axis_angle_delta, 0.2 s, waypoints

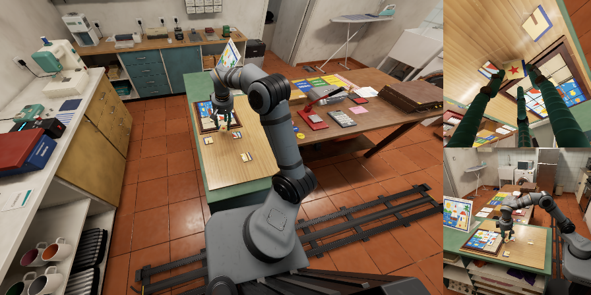R 604 38 76, 15 -7 -99, -7 99 -8, 56. Base. Head -10 52. Camera 14 156 646, 60 -11 -79, -18 -98 0

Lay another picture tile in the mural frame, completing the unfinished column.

position: 5.6 4.1 -0.1; rotation: 0.01 -0.16 0.99 13.2; gripper: 5.1
base: 0.0 0.0 0.0
head: -0.1 0.0
